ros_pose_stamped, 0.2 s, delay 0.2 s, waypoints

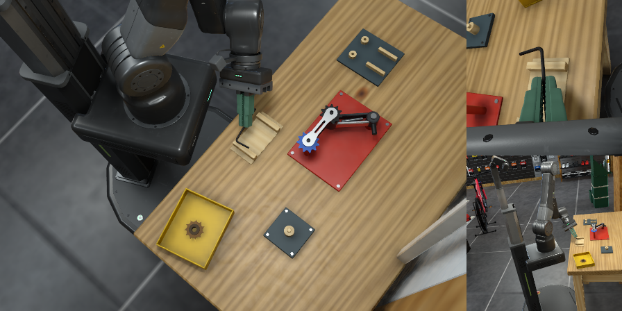R 296 -28 61, 16 -73 -67, -91 16 -39, 3. Camera 494 -456 1109, -18 31 -94, 96 28 -9
pose: {position: {x: 0.2964, y: -0.0278, z: 0.0608}, orientation: {x: 0.529, y: -0.744, z: 0.375, w: 0.162}}
gripper: {position: 0.0031}

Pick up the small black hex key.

pose: {position: {x: 0.2882, y: -0.0354, z: 0.0908}, orientation: {x: 0.629, y: -0.646, z: 0.374, w: 0.216}}
gripper: {position: 0.0003}
